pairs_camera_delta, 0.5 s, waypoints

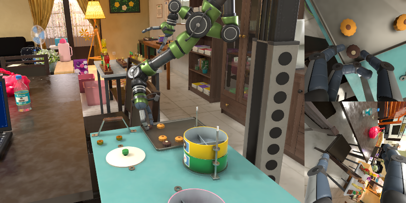R -1 -364 1559, -77 54 33, -61 -78 -14, 126, tips 0 -75 146, 12 74 147, -12 74 147. L -20 108 1171, 25 94 21, -16 25 -95, 9, tips 0 21 145, 12 -32 146, -12 22 97. Base. Camera 1288, -3 -95 -31

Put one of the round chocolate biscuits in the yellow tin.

R: position x=+0 y=+0 z=-1 rotation rx=+0.1 ry=+0.0 rz=-0.2 index index_x=+0 index_y=+0 index_z=+0 middle middle_x=+0 middle_y=+0 middle_z=+0 | L: position x=+0 y=+0 z=+2 rotation rx=-0.1 ry=+0.0 rz=+0.0 grip=+2 thumb thumb_x=+0 thumb_y=+0 thumb_z=+0 index index_x=+0 index_y=-4 index_z=+1 middle middle_x=+0 middle_y=+0 middle_z=+1 | base forward=+0 left=+0 turn_left=+0.0
